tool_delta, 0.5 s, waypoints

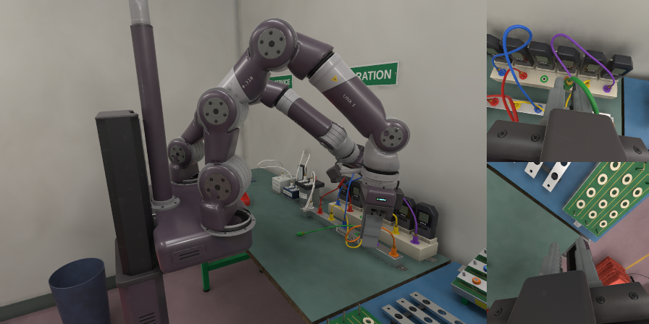R 251 318 538, -9 100 2, -27 0 -96, 23. L 392 289 873, 66 66 37, 43 8 -90, 13. Base. Camera 533, -1 25 97, 100 5 0

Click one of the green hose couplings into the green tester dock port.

R500500500500500500500 L472475608511489475487 B500500500
